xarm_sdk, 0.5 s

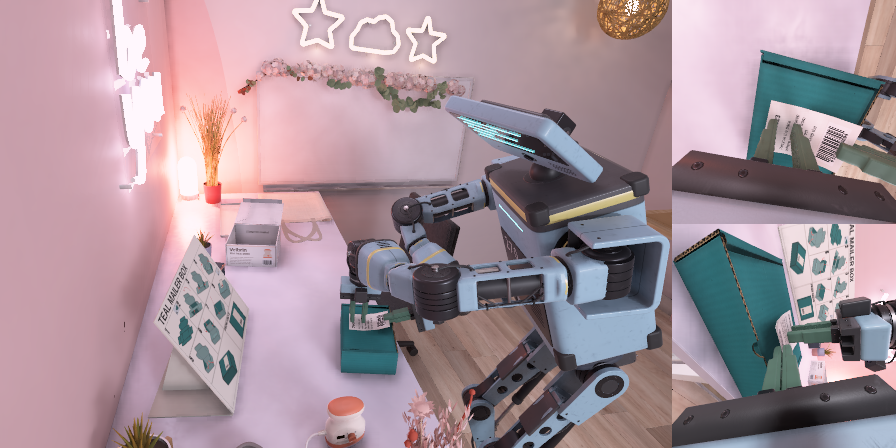R 430 -9 89, 94 0 -33, 33 0 94, 0. L 515 -14 83, 0 0 -100, -100 -1 0, 20. Base. Camera 608 1054 839, -1 -92 -40, -100 -1 5
right.set_servo_cartesian([430.2, -9.0, 88.8, 109.5, -0.1, 89.8])
right.set_gripper_position(1)
left.set_servo_cartesian([515.3, -13.8, 83.5, -179.8, 0.2, -89.6])
left.set_gripper_position(156)
base.move(0.0, 0.0, 0.0)

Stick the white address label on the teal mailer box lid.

right.set_servo_cartesian([428.3, -9.4, 89.6, 109.5, -0.1, 89.8])
right.set_gripper_position(93)
left.set_servo_cartesian([515.4, -13.9, 75.5, -180.0, 0.3, -89.6])
left.set_gripper_position(152)
base.move(0.1, -0.1, 0.0)
